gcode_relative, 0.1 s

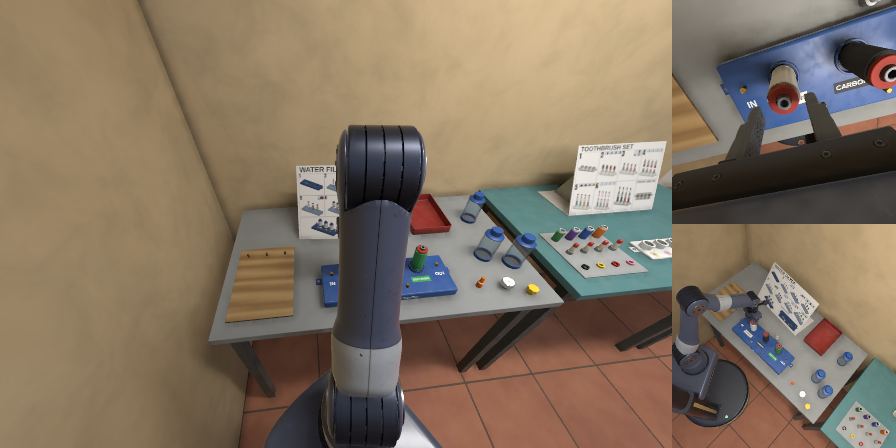R 377 -273 155, -1 0 -100, -53 -85 0, 47. Base. Camera 6 100 731, 58 -46 -67, -63 -78 0

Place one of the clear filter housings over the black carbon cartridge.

G91 G1 X0.0 Y0.1 Z6.0
